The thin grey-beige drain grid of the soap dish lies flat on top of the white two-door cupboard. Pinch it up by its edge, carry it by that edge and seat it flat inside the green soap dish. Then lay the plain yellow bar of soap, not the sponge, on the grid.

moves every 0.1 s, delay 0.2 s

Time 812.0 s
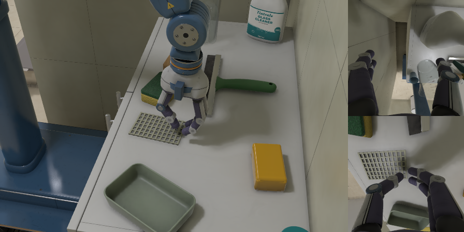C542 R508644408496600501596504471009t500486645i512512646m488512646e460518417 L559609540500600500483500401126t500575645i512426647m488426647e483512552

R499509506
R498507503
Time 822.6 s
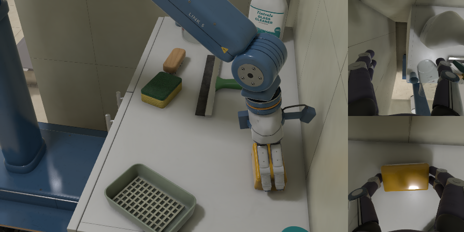C542 R550646383522598499493501400093t500443646i512553647m488554647e468551416 L559609540500600500484500401126t500575645i512426647m488426647e483511552

hold
R482499508
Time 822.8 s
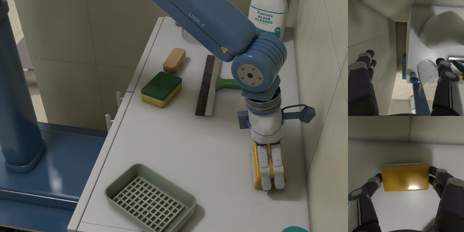C542 R550646383522598499493501400093t500443646i512553647m488553647e468551416 L559609540500600500484500401126t500575645i512426647m488426647e483511552

R482491507501500502500
R481480505501498502500
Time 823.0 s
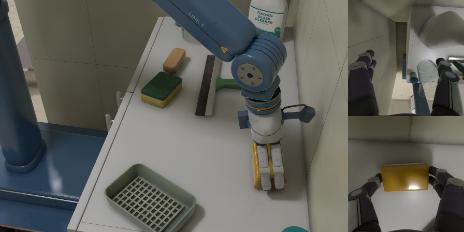C542 R550646383522598499493501400093t500443645i512553647m488553647e468551416 L559609540500600500484500401126t500575645i512426647m488426647e483512552

R477474501500496502500
R468477495500490502500
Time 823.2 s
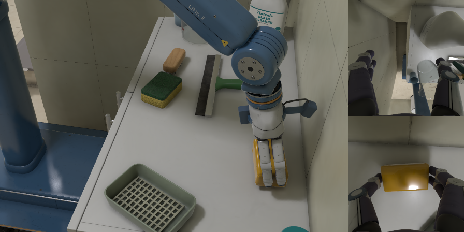C542 R550642383523597499494500400093t500443645i512553647m488553647e467547416 L559609540500600500484500401126t500575645i512426647m488426647e483511552

R459484488500485502500
R453495486500482503500
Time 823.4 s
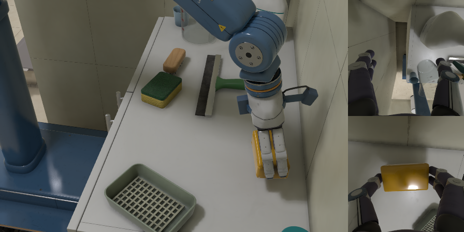C542 R548634382524597499498499400093t500443645i512553647m488553647e466540415 L559609540499600500484500401126t500575645i512426647m488426647e483512552

R451501486500480503500
R452501484500480503500
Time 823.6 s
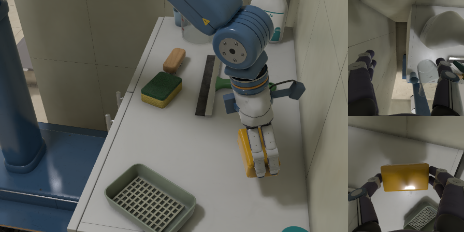C542 R541632379523597502511499401093t500443645i512553647m488553647e462532410 L559609540499600500483500401126t500575645i512426647m488426647e483512552

R456498483500481502500
R457498483500481501500
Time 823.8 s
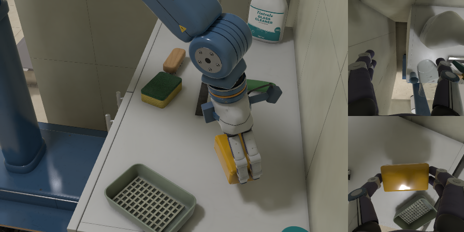C542 R531633377521598506526500404093t500443645i512553647m488553647e456528405 L559609540499600500483500401126t500575645i512426647m488426647e483512552

R456498483500481500500
R455498483500481500500
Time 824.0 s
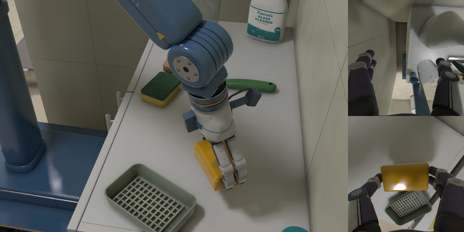C542 R523633373519598509540501408093t500443645i512553647m488553647e451526400 L559609540499600500484500401126t500575645i512426647m488426647e483512552

R454499484500481501500
R458498485500483501500
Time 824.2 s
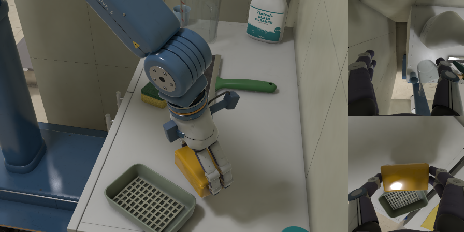C542 R514633370519598512553500415093t500443645i512553647m488553647e444525394 L559609540499600500484500401126t500575645i512426647m488426647e483512553

R461498487500484500500
R467497490500487500500
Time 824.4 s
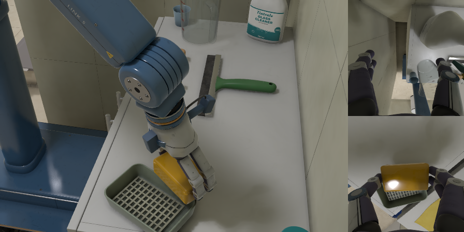C542 R506634367517597515564501424093t500443645i512553647m488553647e437525389 L559609540500600500484500401126t500575645i512426647m488426647e483512553

R472497491500490501500
R477497494500493501500
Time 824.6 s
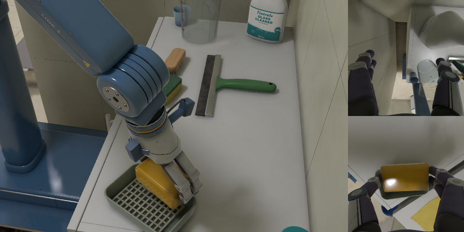C542 R499634364516597517573500432093t500443645i512553647m488553647e430525385 L559609540499600500484500401126t500575645i512426647m488426647e483512553

R483496496500496500500
R488496498500498501500
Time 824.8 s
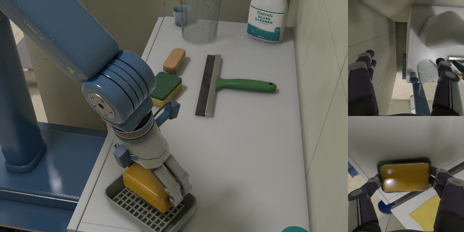C542 R495634362515597519578501437093t500443645i512553647m488553647e426526382 L559609540500600500484500401126t500575645i512426647m488426647e483512553

R492496500
hold
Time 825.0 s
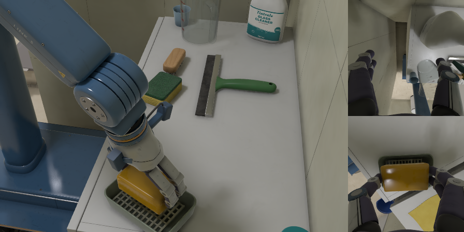C542 R493634362515597519579500439093t500443645i512553647m488553647e423527381 L559609540500600500484500401126t500575645i512426647m488426647e483512553

hold
hold
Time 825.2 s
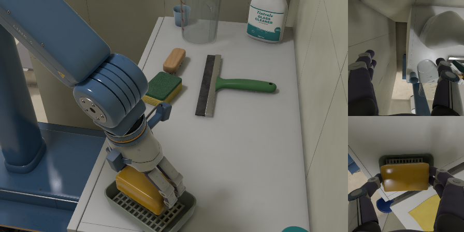C542 R493634362514597519580501440093t500443645i512553647m488553647e423527381 L559609540500600500484500401126t500575645i512426647m488426647e483512553

hold
R494502501
R494507502
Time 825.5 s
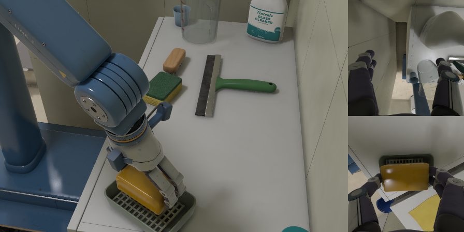C542 R493634362514597519580501439093t500443645i512553647m488553647e423527381 L559609540500600500484500401126t500575645i512426647m488426647e483512552

R495511502
R494513501
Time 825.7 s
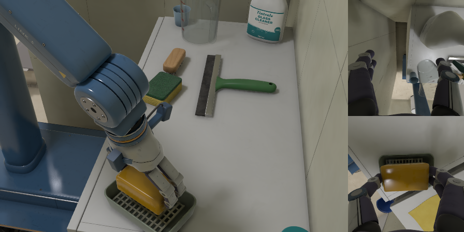C542 R493635362514597519580501440093t500443645i512553647m488553647e424528381 L559609540500600500484500401126t500575645i512426647m488426647e483512552

R494511500
R494507500
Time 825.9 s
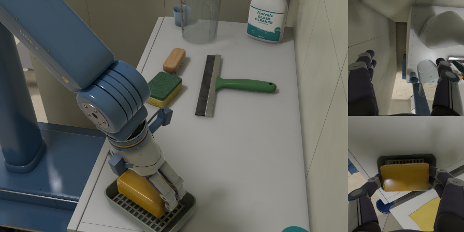C542 R493638362513597519580501439093t500443645i512553647m488553647e426529382 L559609540500600500484500401126t500575645i512426647m488426647e483512552

R494503501
R494501501t500512501i500492501m500491501
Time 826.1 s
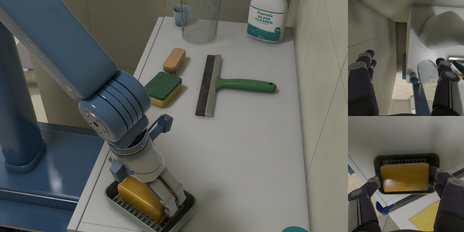C542 R493641362513597519580501439093t500443645i512553647m488553647e428530382 L559609540500600500483500401126t500575645i512426647m488426647e483512552

R494499500t500504500i500497500m500497500
R494498500t500499500i500501500m500501500
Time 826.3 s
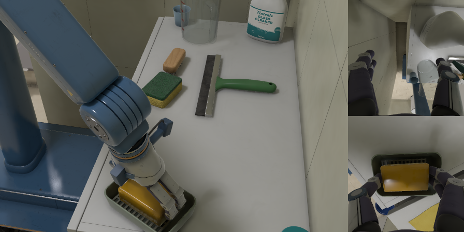C542 R493643362514597519580501439093t500443645i512553647m488553647e429531382 L559609540500600500484500401126t500575645i512426647m488426647e483511552

Rt500497500i500503500m500503500
Rt500496500i500504500m500504500
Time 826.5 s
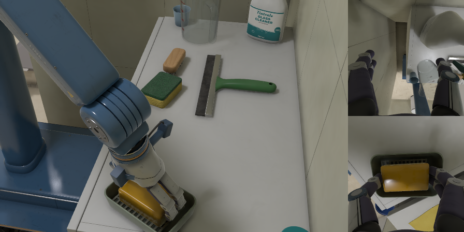C542 R493644362514597519580501439093t500443645i512554647m488554647e429531382 L559609540500600500484500401126t500575645i512426647m488426647e483512552

hold
Rt500499500i500503500
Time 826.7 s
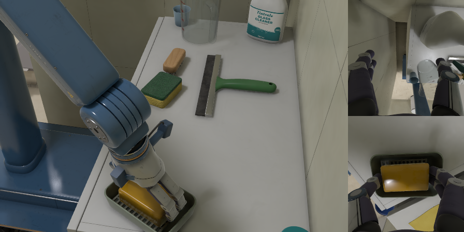C542 R493644362514597519580501439098t500441645i512555647m488556647e429531382 L559609540500600500484500401126t500575645i512426647m488426647e483512552

hold
Rt500501500m500501500
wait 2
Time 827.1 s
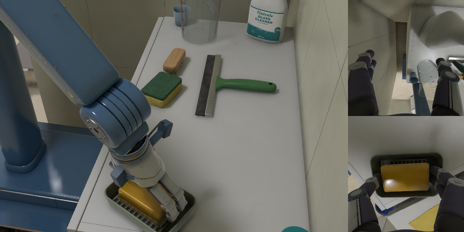C542 R493644362514597519580501439102t500439645i512559647m488558647e429531382 L559609540500600500484500401126t500575645i512426647m488426647e483512552

R495497500
hold
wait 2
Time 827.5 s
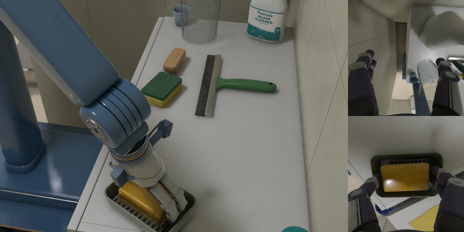C542 R493644362514597519580501439102t500440645i512559647m488558647e429531382 L559609540500600500484500401126t500575645i512426647m488426647e483512552

R494490500t500495500i500505500m500506500
R494481500
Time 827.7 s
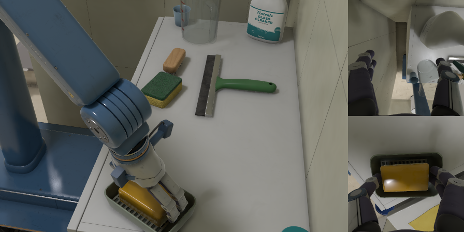C542 R493644362514597519580501439102t500440645i512559647m488558647e430531382 L559609540500600500484500401126t500575645i512426647m488426647e483512552

R493470501
R491462502i500502500
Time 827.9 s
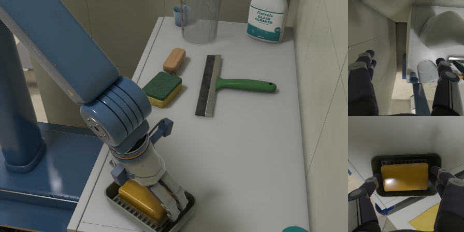C542 R493642362514597519580501439106t500437645i512561647m488561647e429531382 L559609540500600500484500401126t500575645i512426647m488426647e483512552

R486456506
R481457510
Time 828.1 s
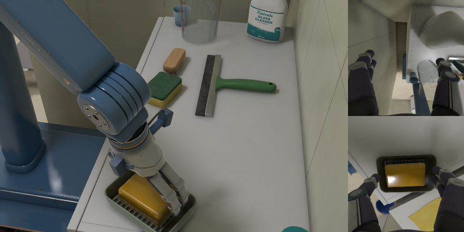C542 R493636362514597519580501440111t500435645i512563647m488564647e426529382 L559609540499600500484500401126t500575645i512426647m488426647e483512552

R479460513501500501500
R478467513
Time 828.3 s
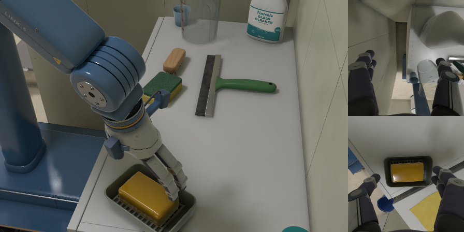C542 R492627364514597519580500439112t500435645i512564647m488564647e419526380 L559609540499600500484500401126t500575645i512426647m488426647e483512552

R479475511
R481481509
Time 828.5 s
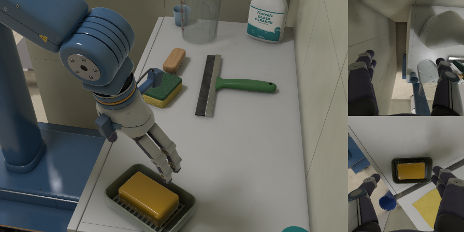C542 R489620366514597519580500440112t500435645i512564647m488564647e409525378 L559609540500600500484500401126t500575645i512426647m488426647e483512552

R485489506
R488494503
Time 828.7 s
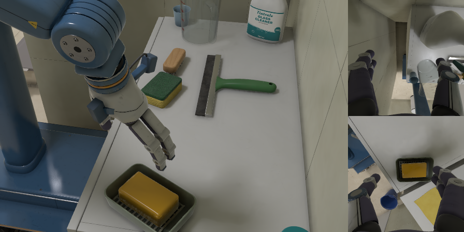C542 R487615368514597519580500440112t500435645i512564647m488564647e403527376 L559609540500600500483500401126t500575645i512426647m488426647e483512552

hold
R489497501
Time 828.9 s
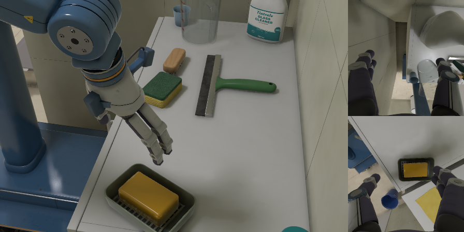C542 R487614369514597519580501439112t500435645i512564647m488564647e400529375 L559609540500600500484500401126t500575645i512426647m488426647e483512552

hold
hold
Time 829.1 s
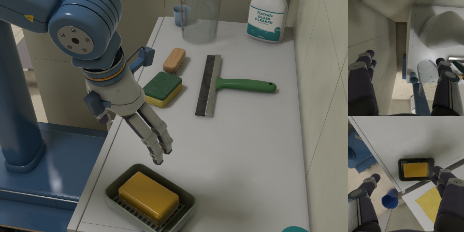C542 R487614369513597519580501440112t500435645i512564647m488564647e400529376 L559609540500600500484500401126t500575645i512426647m488426647e483512552

hold
hold
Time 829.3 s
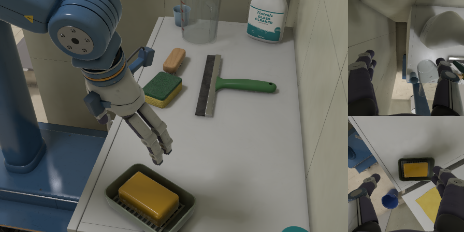C542 R486614369513597520580501440112t500435645i512564647m488564647e400529375 L559609540500600500484500401126t500575645i512426647m488426647e483512552

hold
hold
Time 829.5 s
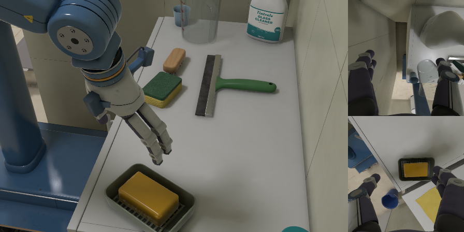C542 R486614369513597520580501440112t500435645i512564647m488564647e400529376 L559609540500600500484500401126t500575645i512426647m488426647e483512552

hold
hold
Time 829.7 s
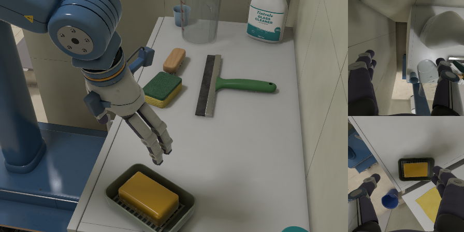C542 R487614369513597520580501440112t500435645i512564647m488564647e400529375 L559609540500600500484500401126t500575645i512426647m488426647e483512552

done
